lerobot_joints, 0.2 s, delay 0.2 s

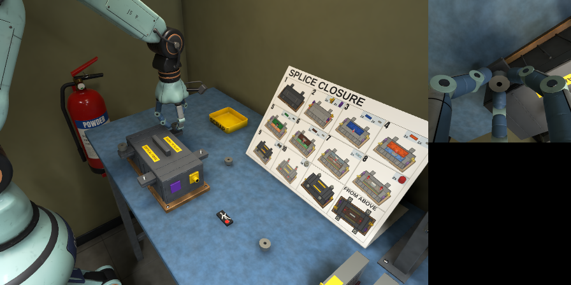R joints -8 16 107 -1 48 164, 439 65 113, 0 1 -100, -91 -42 0, 23, tips 0 -19 147, 16 9 147, -18 10 147. Torso joints 259. Base. Camera 121 -600 581, 46 66 -60, 81 -59 -2
{"j1.pos": -8.0, "j2.pos": 16.2, "j3.pos": 107.1, "j4.pos": -1.2, "j5.pos": 48.2, "j6.pos": 163.8, "grip.pos": 16, "thumb_x.pos": 0.0, "thumb_y.pos": -19.5, "thumb_z.pos": 146.9, "index_x.pos": 16.5, "index_y.pos": 9.2, "index_z.pos": 146.8, "middle_x.pos": -17.9, "middle_y.pos": 9.7, "middle_z.pos": 146.9, "t1.pos": 259.0, "forward.pos": 0.0, "left.pos": 0.0, "turn_left.pos": 0.0}

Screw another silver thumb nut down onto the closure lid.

{"j1.pos": -8.2, "j2.pos": 16.2, "j3.pos": 106.9, "j4.pos": -1.5, "j5.pos": 48.6, "j6.pos": 115.5, "grip.pos": 21, "thumb_x.pos": 0.0, "thumb_y.pos": -22.9, "thumb_z.pos": 146.8, "index_x.pos": 19.9, "index_y.pos": 11.2, "index_z.pos": 146.6, "middle_x.pos": -19.4, "middle_y.pos": 10.5, "middle_z.pos": 146.7, "t1.pos": 259.1, "forward.pos": -0.1, "left.pos": -0.1, "turn_left.pos": 0.0}
